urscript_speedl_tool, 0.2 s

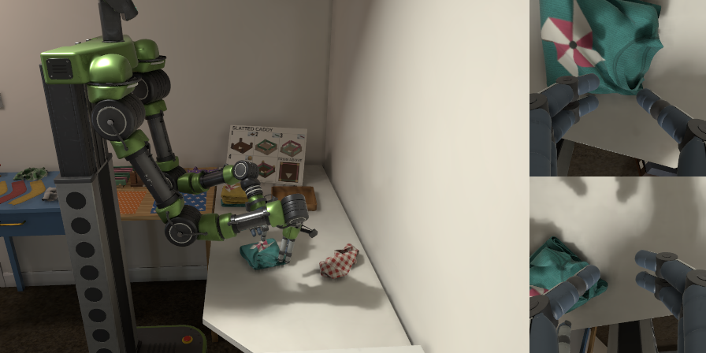R 67 804 1261, -16 98 9, -21 6 -98, 33, tips 0 -26 146, 12 25 147, -12 25 147. L -22 799 1388, 8 99 -8, 43 -11 -89, 35, tips 0 27 146, 12 -26 147, -12 -26 147. Base. Camera 914, 0 38 92, 100 0 0

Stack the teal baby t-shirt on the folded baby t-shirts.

speedl(in_tool([0.000, 0.000, 0.000, 0.00, 0.00, 0.00]), a=5) # right
rq_move(188) # right
set_thumb([0.000, 0.000, 0.000]) # right
set_index([0.000, 0.000, 0.000]) # right
set_middle([0.000, 0.000, 0.000]) # right
speedl(in_tool([0.058, -0.130, -0.001, -0.05, -0.10, 0.11]), a=5) # left
rq_move(183) # left
set_thumb([0.000, 0.000, 0.000]) # left
set_index([0.000, 0.000, 0.000]) # left
set_middle([0.000, 0.000, 0.000]) # left
set_base([0.000, 0.000, 0.00])
